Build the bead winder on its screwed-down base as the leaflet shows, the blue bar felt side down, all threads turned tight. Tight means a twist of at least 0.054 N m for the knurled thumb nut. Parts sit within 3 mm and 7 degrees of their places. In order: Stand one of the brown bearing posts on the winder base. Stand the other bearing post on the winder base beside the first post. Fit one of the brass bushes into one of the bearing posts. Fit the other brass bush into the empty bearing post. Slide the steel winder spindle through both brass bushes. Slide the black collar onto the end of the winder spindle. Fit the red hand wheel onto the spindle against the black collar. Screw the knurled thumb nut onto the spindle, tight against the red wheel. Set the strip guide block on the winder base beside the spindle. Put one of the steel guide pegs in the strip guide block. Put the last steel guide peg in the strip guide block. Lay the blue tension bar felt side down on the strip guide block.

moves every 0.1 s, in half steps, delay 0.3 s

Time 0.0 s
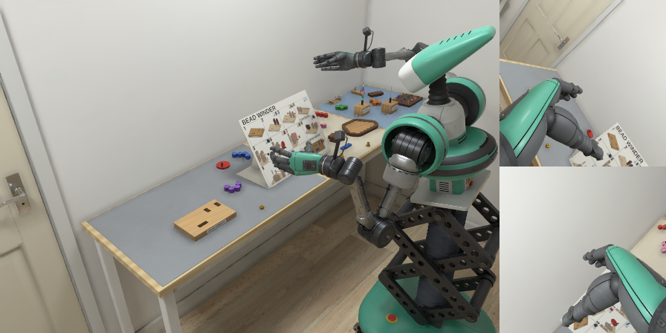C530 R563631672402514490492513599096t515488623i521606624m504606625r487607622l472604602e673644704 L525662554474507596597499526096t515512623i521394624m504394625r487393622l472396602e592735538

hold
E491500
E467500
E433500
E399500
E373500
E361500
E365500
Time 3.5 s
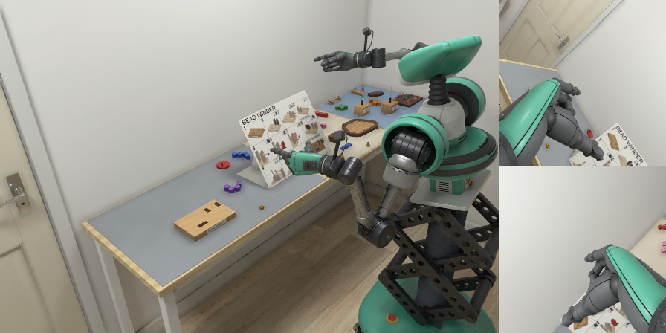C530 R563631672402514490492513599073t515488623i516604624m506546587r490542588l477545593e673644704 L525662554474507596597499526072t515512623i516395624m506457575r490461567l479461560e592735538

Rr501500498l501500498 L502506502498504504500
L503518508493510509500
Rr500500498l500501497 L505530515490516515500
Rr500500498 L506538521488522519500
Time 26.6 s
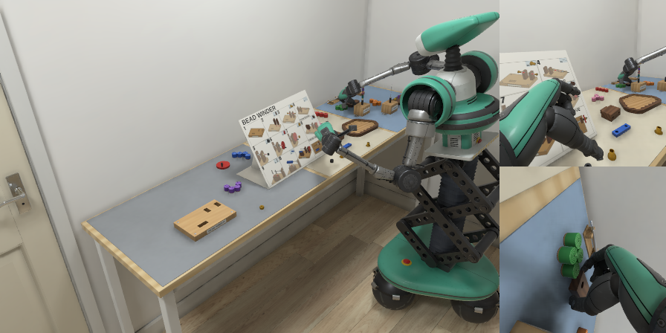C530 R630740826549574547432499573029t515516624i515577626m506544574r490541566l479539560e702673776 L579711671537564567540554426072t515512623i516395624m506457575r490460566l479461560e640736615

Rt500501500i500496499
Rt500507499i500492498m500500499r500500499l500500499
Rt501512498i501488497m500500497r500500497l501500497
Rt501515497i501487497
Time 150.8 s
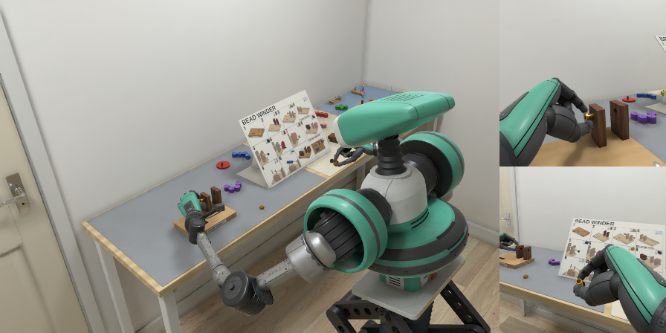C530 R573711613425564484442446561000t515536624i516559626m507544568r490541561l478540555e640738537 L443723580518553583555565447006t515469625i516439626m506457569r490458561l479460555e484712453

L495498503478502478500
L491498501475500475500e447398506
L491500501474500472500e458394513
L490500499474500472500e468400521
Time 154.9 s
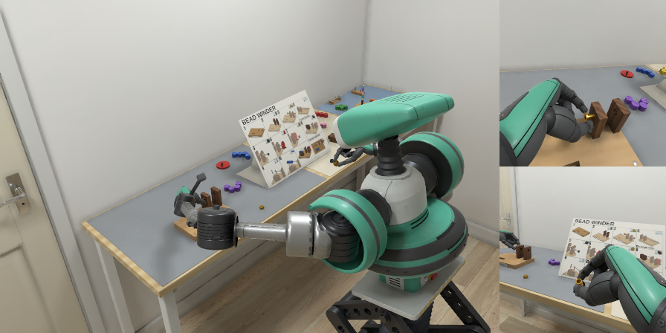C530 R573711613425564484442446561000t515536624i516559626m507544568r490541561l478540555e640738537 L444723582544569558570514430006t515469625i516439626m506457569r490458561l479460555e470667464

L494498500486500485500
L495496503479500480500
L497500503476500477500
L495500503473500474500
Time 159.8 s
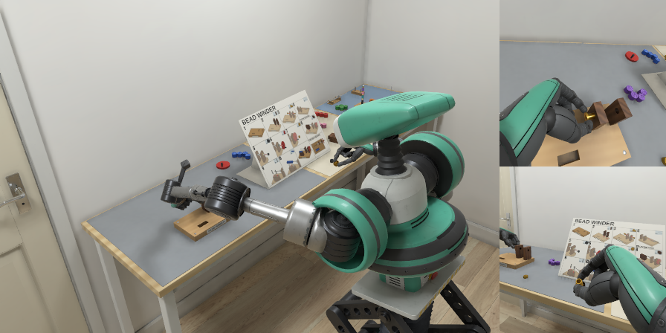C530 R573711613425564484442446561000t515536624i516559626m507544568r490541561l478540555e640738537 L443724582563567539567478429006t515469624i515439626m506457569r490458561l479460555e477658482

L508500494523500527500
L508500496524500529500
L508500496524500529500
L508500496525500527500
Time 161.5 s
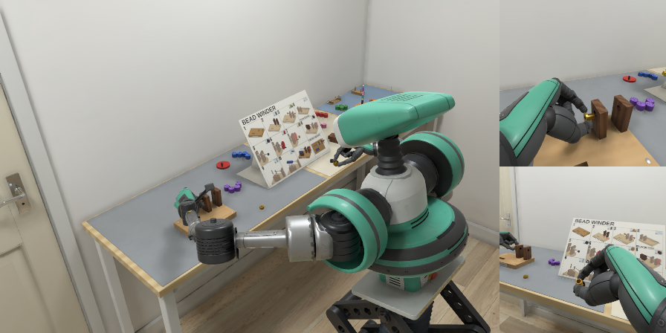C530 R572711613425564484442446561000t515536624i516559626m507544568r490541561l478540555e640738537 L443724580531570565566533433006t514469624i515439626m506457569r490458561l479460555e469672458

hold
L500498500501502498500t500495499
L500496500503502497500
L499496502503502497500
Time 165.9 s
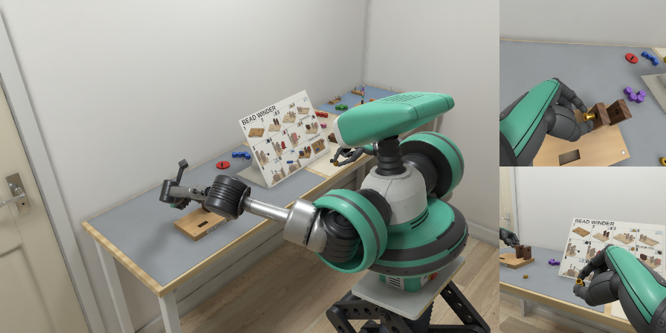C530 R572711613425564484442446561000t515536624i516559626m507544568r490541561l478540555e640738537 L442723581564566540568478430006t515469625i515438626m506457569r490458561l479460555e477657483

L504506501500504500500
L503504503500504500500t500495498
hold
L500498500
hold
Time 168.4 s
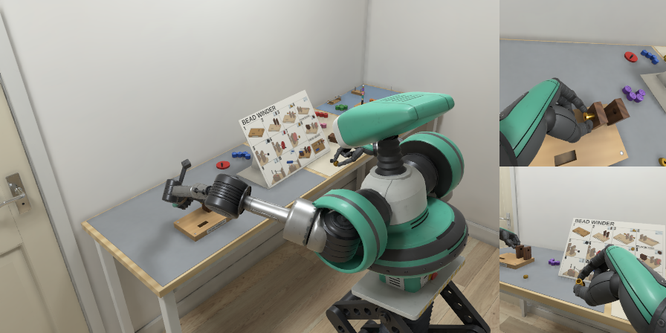C530 R572711613425564484442446561000t515536624i516559626m507544568r490541561l478540555e640738537 L444724582563566540568478430006t515468624i515438626m506457569r490458561l479460555e477657483

hold
hold
L500496500
hold
hold
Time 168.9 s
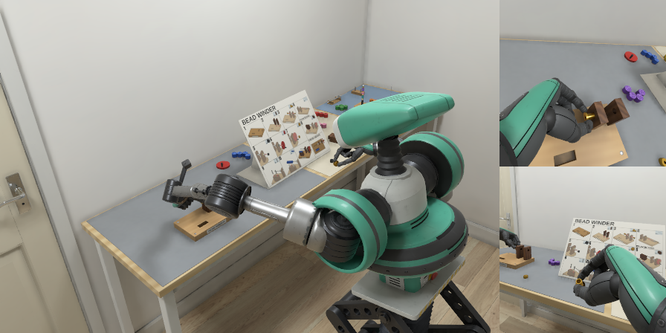C530 R572711613425564484442446561000t515536624i516559626m507544568r490541561l478540555e640738537 L444724583563566540568478430006t515468624i515438626m506457569r490458561l479460555e477657483

hold
L497500497
L496500494
L494498494
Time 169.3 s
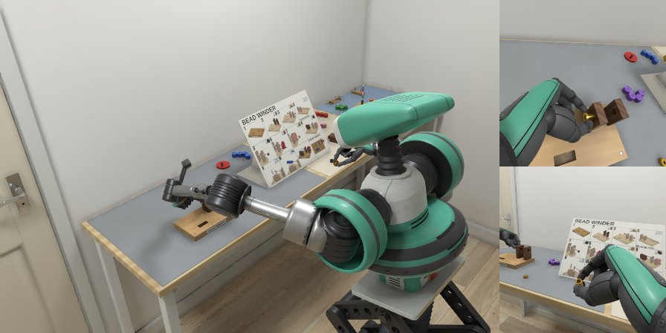C530 R572711613425564484442446561000t515536624i516559626m507544568r490541561l478540555e640738537 L444724583563566540568478430006t515468624i515438626m506457569r490458561l479460555e477657483

L494498494
hold
hold
hold
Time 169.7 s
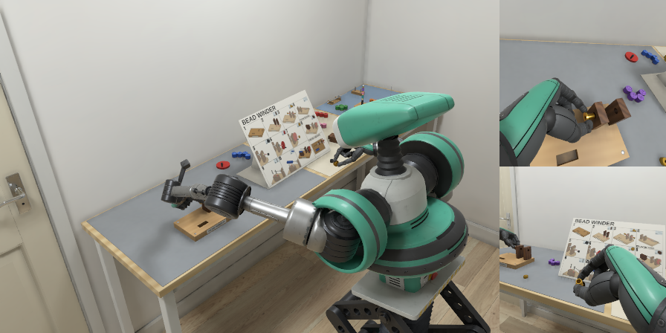C530 R572711613425564484442446561000t515536624i516559626m507544568r490541561l478540555e640738537 L443724582563566540568478430006t515468624i515438626m506457569r490458561l479460555e477657483

L504500501
L506502502502498501500
L505500504
L503498503
L503498503
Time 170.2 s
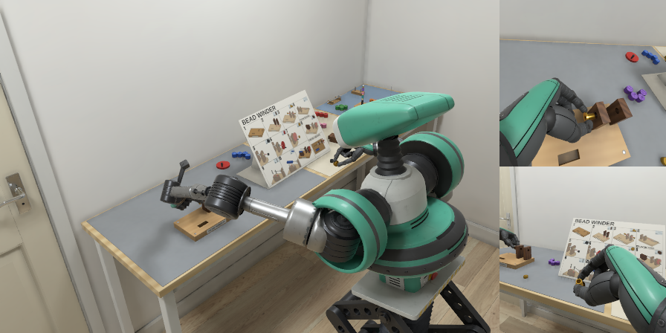C530 R572711613425564484442446561000t515536624i516559626m507544568r490541561l478540555e640738537 L443724581563566540568478430006t515468624i515438626m506457569r490458561l479460555e477657483

hold
hold
L502498501t500496499
hold
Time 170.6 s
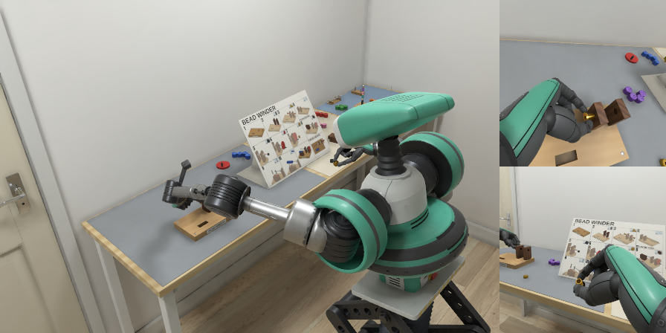C530 R572711613425564484442446561000t515536624i516559626m507544568r490541561l478540555e640738537 L443724582563566541568478430006t515468624i515438626m506457569r490458561l479460555e477657482

L502500501
L502500501
hold
hold
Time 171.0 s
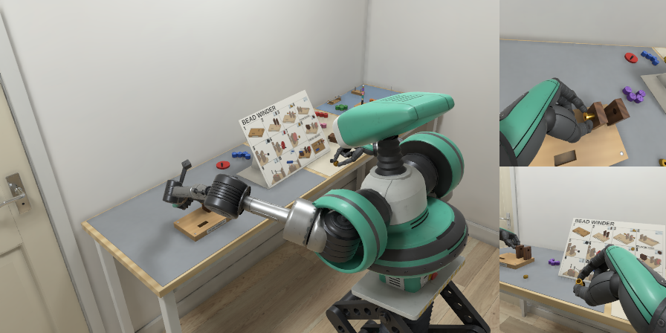C530 R572711613425564484442446561000t515536624i516559626m507544568r490541561l478540555e640738537 L444724582563566541568478430006t515469624i515438626m506457569r490458561l479460555e477657483

hold
hold
L497498497
L492498493
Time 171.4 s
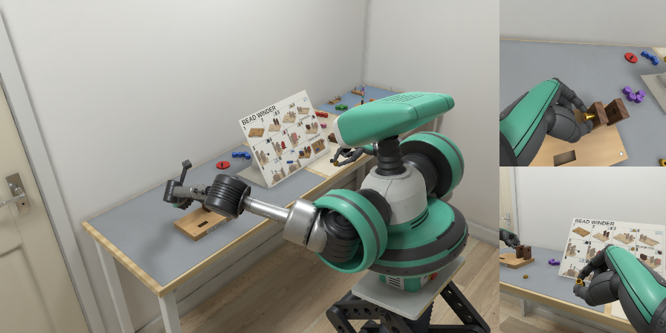C530 R572711613425564484442446561000t515536624i516559626m507544568r490541561l478540555e640738537 L444724582563566541568478430006t515469624i515438626m506457569r490458561l479460555e477657483

L492500493
hold
hold
hold
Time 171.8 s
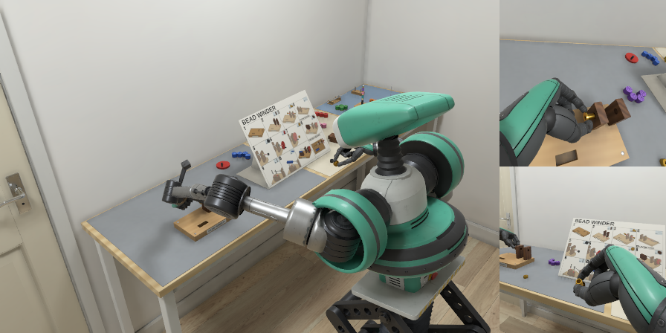C530 R573711613425564484442446561000t515536624i516559626m507544568r490541561l478540555e640738537 L443724582563566541568478430006t515469624i515438626m506457569r490458561l479460555e477657482

L502498501500498500500
L504498501
L504498501
L504498501
L503500503
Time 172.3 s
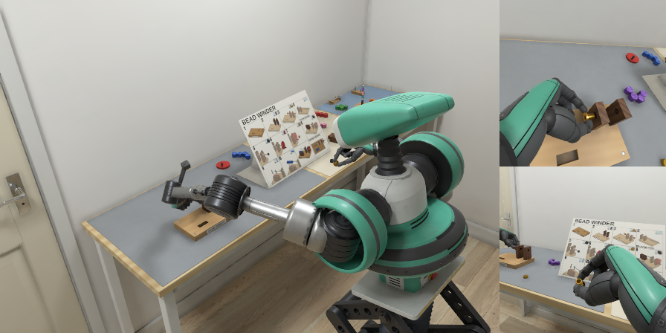C530 R572711613425564484442446561000t515536624i516559626m507544568r490541561l478540555e640738537 L443724582562566541569478431006t515469624i515438626m506457569r490458561l479460555e477657482

hold
L502500501
hold
L502498501
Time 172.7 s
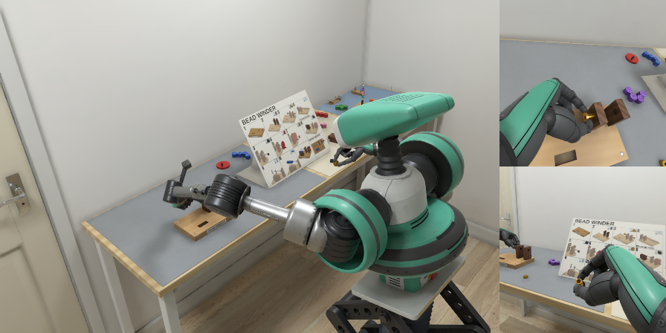C530 R573711613425564484442446561000t515536624i516559626m507544568r490541561l478540555e640738537 L444724582562566541569478431006t515469624i515438626m506457569r490458561l479460555e477656482

L502498501
hold
hold
L500500500
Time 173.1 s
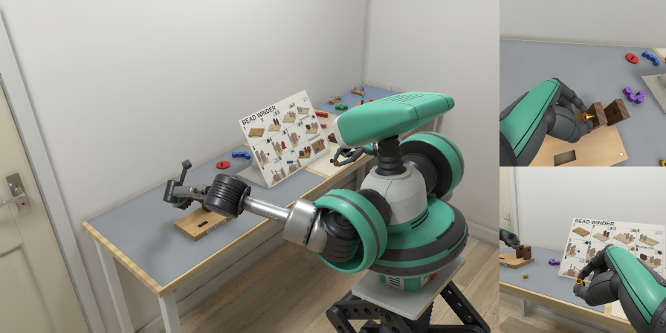C530 R572711613425564484442446561000t515536624i516559626m507544568r490541561l478540555e640738537 L444724582562566541569478431006t515469624i515438626m506457569r490458561l479460555e477656482

hold
L502500501
hold
hold
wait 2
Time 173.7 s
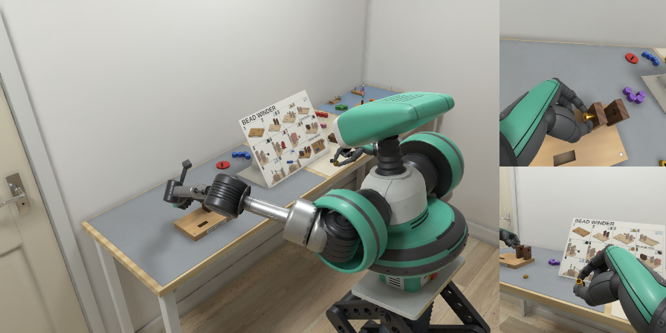C530 R572711613425564484442446561000t515536624i516559626m507544568r490541561l478540555e640738537 L444724583562566541569478431006t515469624i515438626m506457569r490458561l479460555e477656482

L499498497
L496498494
L494500494
L494500494
L495498496
hold
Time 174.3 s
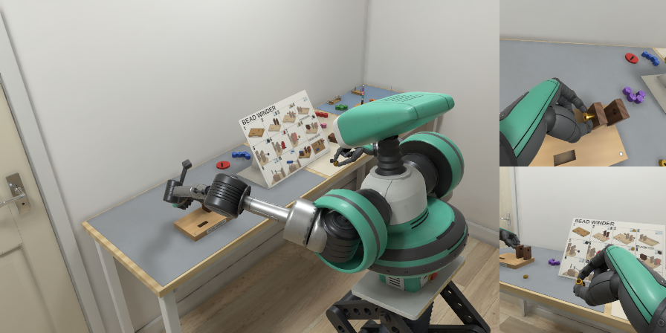C530 R573711613425564484442446561000t515536624i516559626m507544568r490541561l478540555e640738537 L444724582562566541569478431006t515469624i515438626m506457569r490458561l479460555e477656482

hold
hold
hold
hold
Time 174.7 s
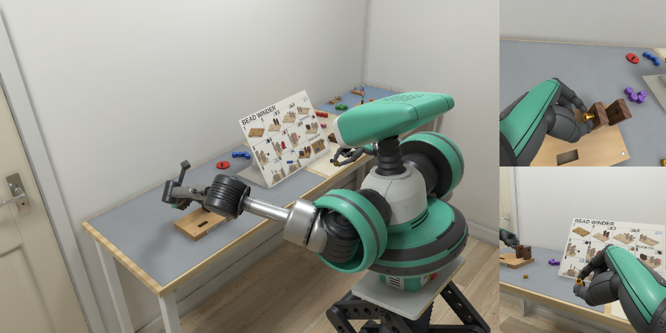C530 R573711613425564484442446561000t515536624i516559626m507544568r490541561l478540555e640738537 L443724582562566541569478431006t515469624i515438626m506457569r490458561l479460555e477656482

hold
L501500498
hold
L500500500
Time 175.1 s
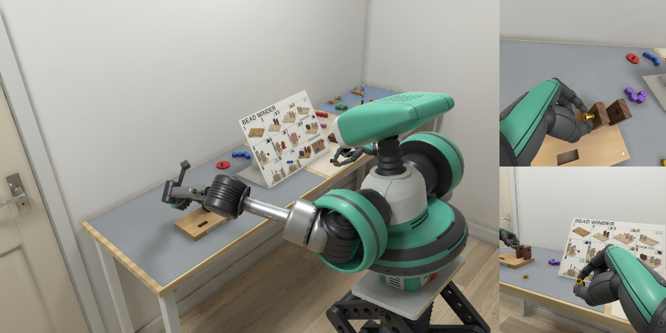C530 R572711613425564484442446561000t515536624i516559626m507544568r490541561l478540555e640738537 L443724581562566541569478431006t515469624i515438626m506457569r490458561l479460555e477656482

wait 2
L503500503
L505498504
L505498504
hold
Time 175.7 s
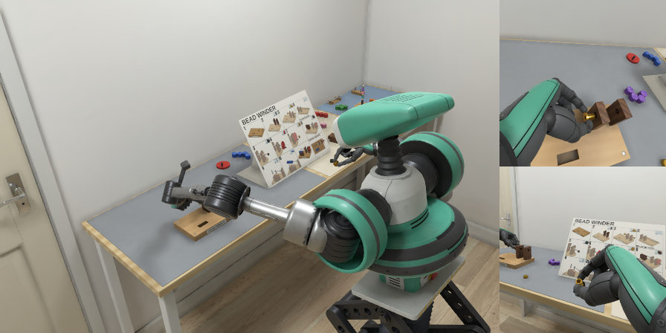C530 R572711613425564484442446561000t515536624i516559626m507544568r490541561l478540555e640738537 L443724581562566541569478431006t515469624i515438626m506457569r490458561l479460555e477657482

L501500503
L501500503502500501500
hold
L502498501
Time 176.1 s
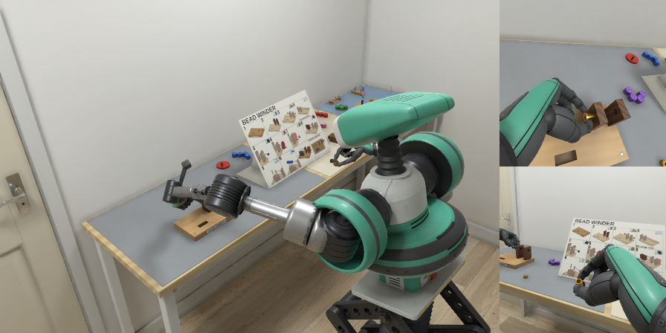C530 R573711613425564484442446561000t515536624i516559626m507544568r490541561l478540555e640738537 L443724582562566541569478431006t515469624i515438626m506457569r490458561l479460555e477656482

hold
L502500501
L502500501
hold
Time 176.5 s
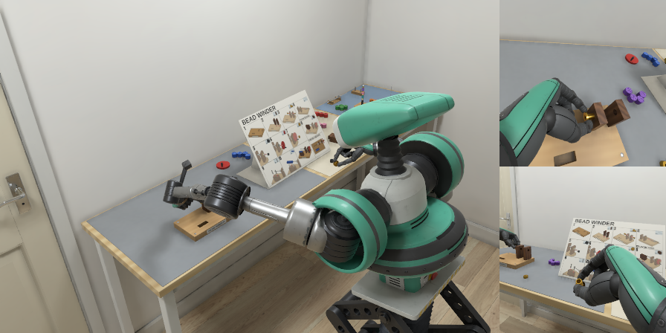C530 R572711613425564484442446561000t515536624i516559626m507544568r490541561l478540555e640738537 L444724583562566542569479431006t515469624i515438626m506457569r490458561l479460555e477657482

hold
L502500501
hold
hold
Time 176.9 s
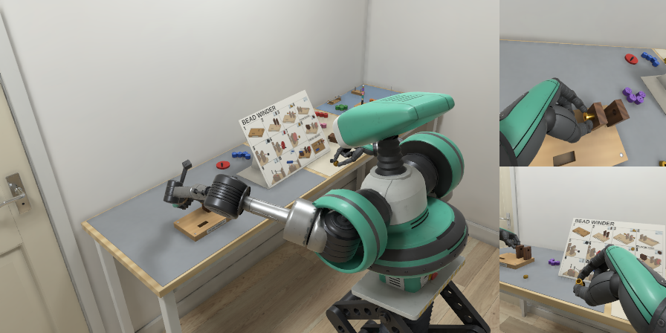C530 R572711613425564484442446561000t515536624i516559626m507544568r490541561l478540555e640738537 L444724583562566542569479431006t515469624i515438626m506457569r490458561l479460555e477656482

hold
L499500497
L496498494
L494498494
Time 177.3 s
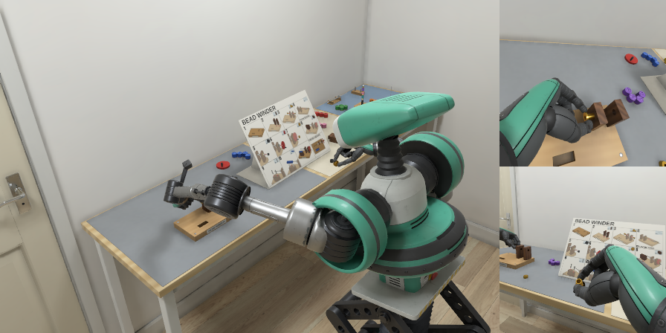C530 R572711613425564484442446561000t515536624i516559626m507544568r490541561l478540555e640738537 L444724583562566542569479431006t515469624i515438626m506457569r490458561l479460555e477656482

L494498494499498502500
L496500494506498508500
L500500494514500515500
L504502495521500520500
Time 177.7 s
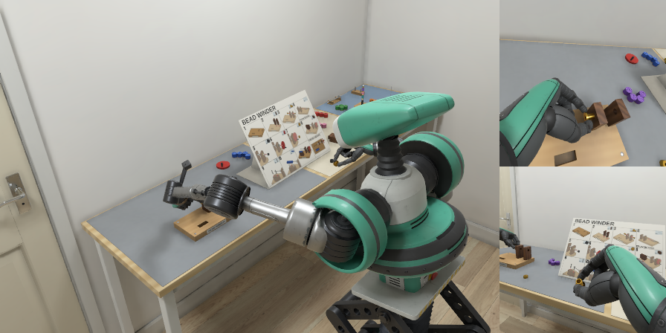C530 R572711613425564484442446561000t515536624i516559626m507544568r490541561l478540555e640738537 L443724582562566542569479431006t515469624i515438626m506457569r490458561l479460555e477656482

L504502495524500523500
L508504496526500523500
L508502494528500524500
L508502494526500523500
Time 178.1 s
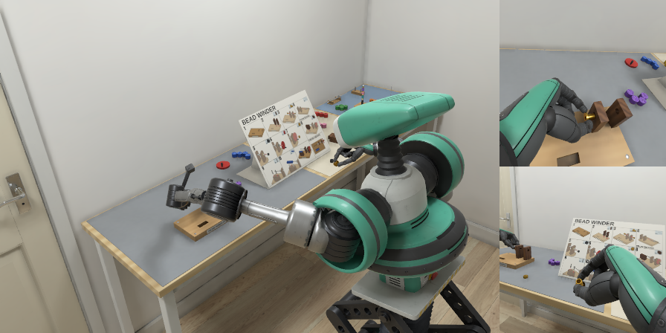C530 R573711613425564484442446561000t515536624i516559626m507544568r490541561l478540555e640738537 L443724581556568548571491430006t515469624i515439626m506457569r490458561l479460555e474656476

L506502496524500523500
L505502497520500517500
L501502496515500511500
hold
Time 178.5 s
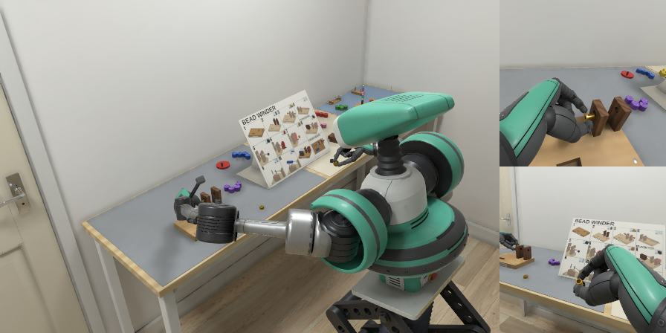C530 R573711613425564484442446561000t515536624i516559626m507544568r490541561l478540555e640738537 L444724581544567561570517431006t515469624i515439626m506457569r490458561l479460555e470665464

hold
hold
L502500501500500500500
hold
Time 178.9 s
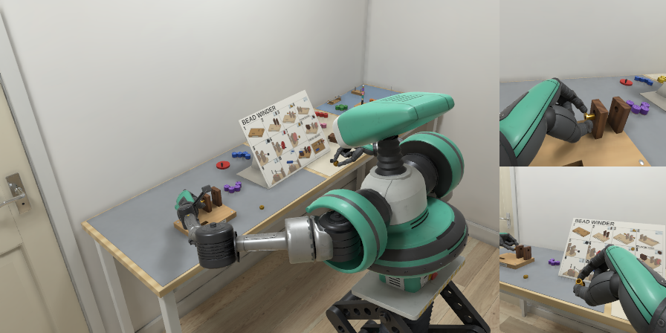C530 R572711613425564484441446561000t515536624i516559626m507544568r490541561l478540555e640738537 L443724580537564568568531434006t515469624i515439626m506457569r490458561l479460555e470675457

hold
L499500497
L495500496
L497498497501500503500
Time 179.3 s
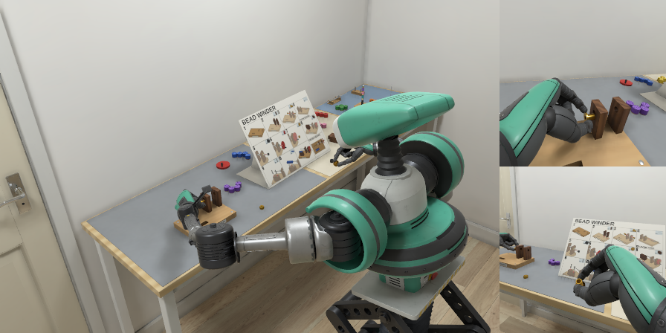C530 R572711613425564484442446561000t515536624i516559626m507544568r490541561l478540555e640738537 L444724581537564568568531434006t515469624i515439626m506457569r490458561l479460555e470675457

L499496497503498505500
L502496501504498506500
L500496500504498506500
L502494501504498506500
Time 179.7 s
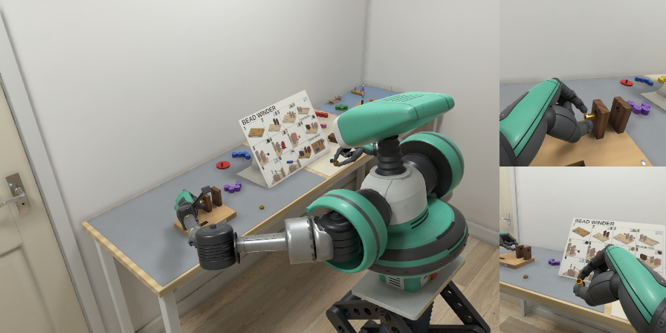C530 R572711613425564484442446561000t515536624i516559626m507544568r490541561l478540555e640738537 L443724580536564568568532434006t515469624i515439626m506457569r490458561l479460555e470675457

hold
L500498500503498503500
L500498500
L500498500500500500500
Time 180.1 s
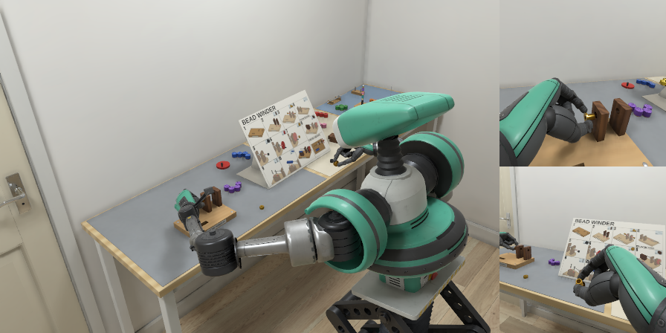C530 R572711613425564484442446561000t515536624i516559626m507544568r490541561l478540555e640738537 L443723580532563570568536436006t515469624i515439626m506457569r490458561l479460555e470678455

hold
hold
L504500501
L505498504
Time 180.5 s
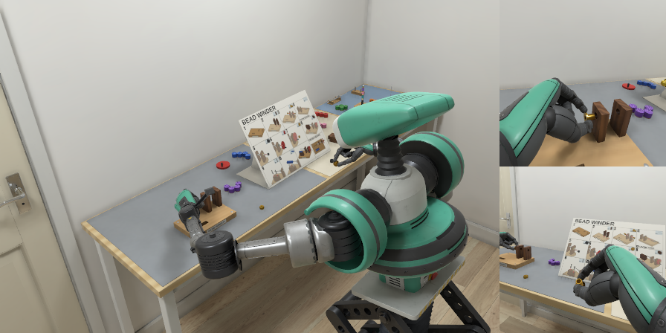C530 R572711613425564484442446561000t515536624i516559626m507544568r490541561l478540555e640738537 L443723580531563571568538437006t515469624i515439626m506457569r490458561l479460555e470680455

L505498504
L503498503
hold
L502498501
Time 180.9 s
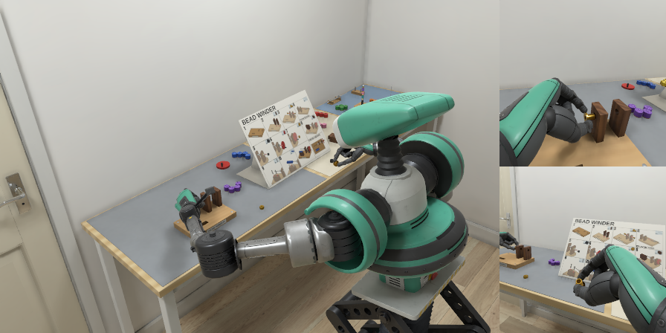C530 R572711613425564484442446561000t515536624i516559626m507544568r490541561l478540555e640738537 L443723581532563571568537437006t515469624i515439626m506457569r490458561l479460555e470679455

L502498501
hold
L501500503
hold
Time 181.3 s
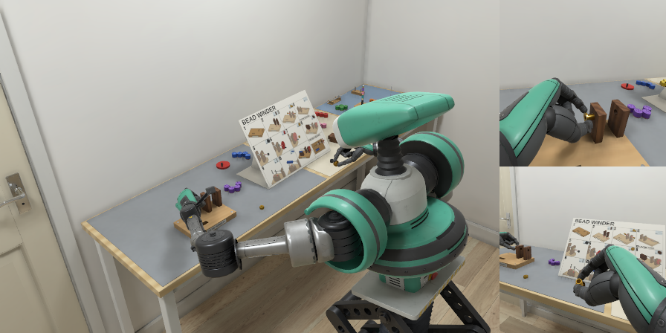C530 R572711613425564484442446561000t515536624i516559626m507544568r490541561l478540555e640738537 L444723581532563571568537437006t515469624i515439626m506457569r490458561l479460555e470679455

hold
hold
hold
L502498501
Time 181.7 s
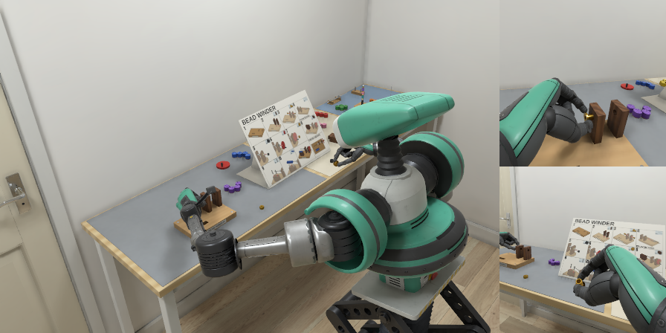C530 R572711613425564484442446561000t515536624i516559626m507544568r490541561l478540555e640738537 L444723582532563571568537437006t515469624i515439626m506457569r490458561l479460555e470679456

hold
hold
hold
hold
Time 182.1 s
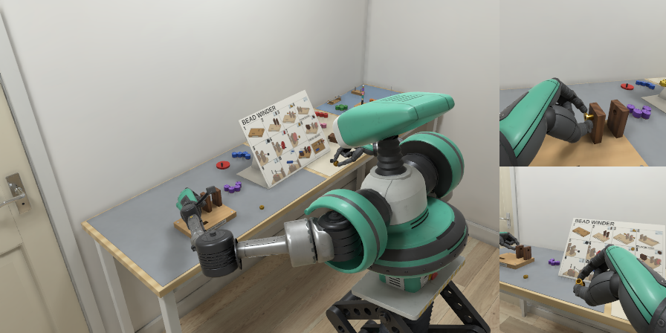C530 R572711613425564484442446561000t515536624i516559626m507544568r490541561l478540555e640738537 L444723582532563571568537437006t515469624i515439626m506457569r490458561l479460555e470679456

L502500501
L502498501
L504498501
hold
L502500501
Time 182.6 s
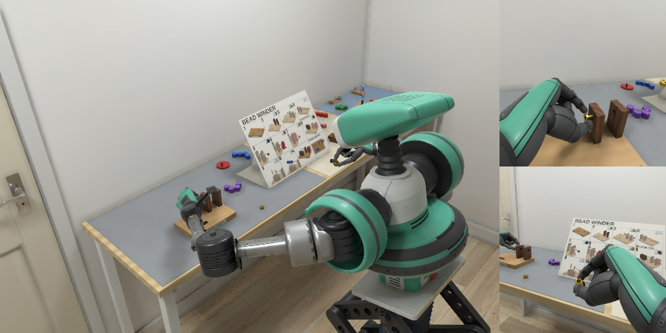C530 R572711613425564484442446561000t515536624i516559626m507544568r490541561l478540555e640738537 L444723582532563571568537437006t515469624i515439626m506457569r490458561l479460555e470679456

L501500503
L503498503
hold
L502500501
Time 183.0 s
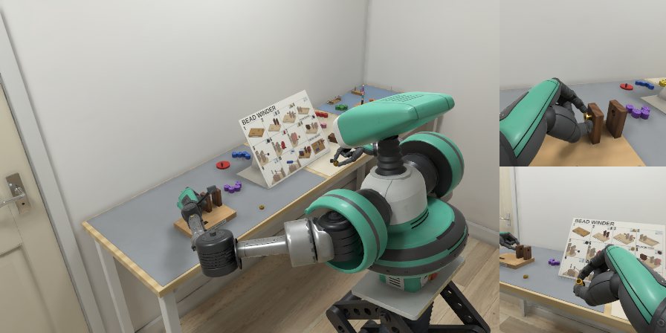C530 R572711613425564484442446561000t515536624i516559626m507544568r490541561l478540555e640738537 L445723582532563571568537437006t515469624i515439626m506457569r490458561l479460555e470679456

L502500501
hold
hold
hold
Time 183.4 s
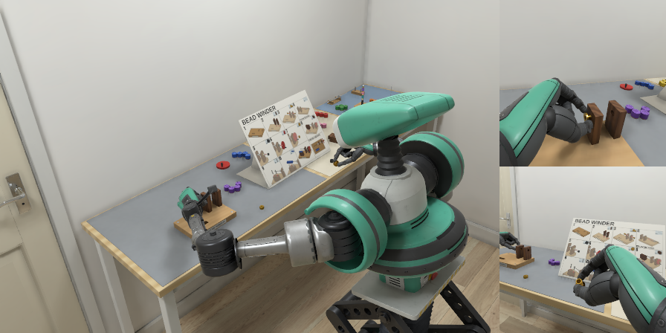C530 R573711613425564484442446561000t515536624i516559626m507544568r490541561l478540555e640738537 L445723582532563571568537437006t515469624i515439626m506457569r490458561l479460555e470679456

L499500497
hold
hold
hold
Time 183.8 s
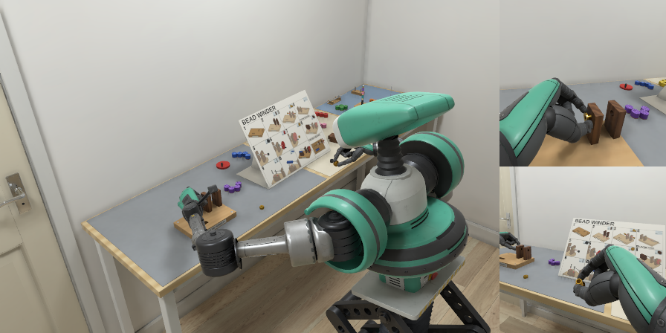C530 R572711613425564484442446561000t515536624i516559626m507544568r490541561l478540555e640738537 L445723583532563571568537437006t515469624i515439626m506457569r490458561l479460555e470679456

hold
Lt501498500
Lr500500501
Li501503499m500500501r500501501
Lt500498499i500502499l500501501
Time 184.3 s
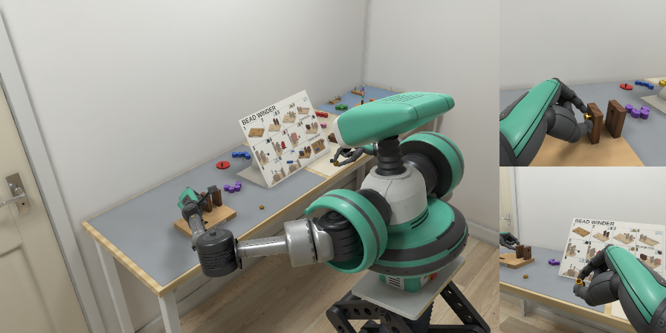C530 R572711613425564484442446561000t515536624i516559626m507544568r490541561l478540555e640738537 L445723582532563571568537437006t515469624i515439626m506457569r490458561l479460555e470679456

Lm500500502r500501501
Lr500500501
Lt500498500r500500502l501500501
Li500502500m500500501
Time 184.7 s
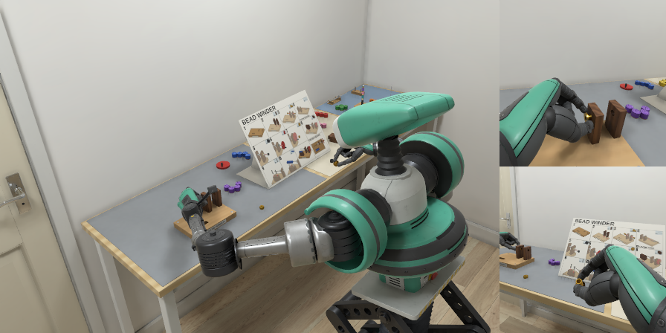C530 R572711613425564484442446561000t515536624i516559626m507544568r490541561l478540555e640738537 L445723582532563571568537437007t515470625i516439625m506457569r490459562l479460556e470679456

Lt500499500i500501500r500500501
Lt500500499i500501500m500500499r500500499l499500499
Lt500501500i500499500m500500499
Lt500502500i500498500
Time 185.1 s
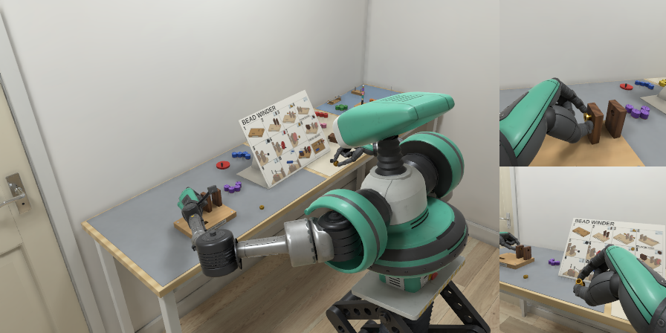C530 R572711613425564484442446561000t515536624i516559626m507544568r490541561l478540555e640738537 L445723582532563571568537437007t515470624i515439625m506457571r490459563l479461557e470679456

Lt500503500i500497500
Lt500503500i500497500
Lt500505500i499494500m500500502r500500501l501500501
Lt500503500r500500502l501500502
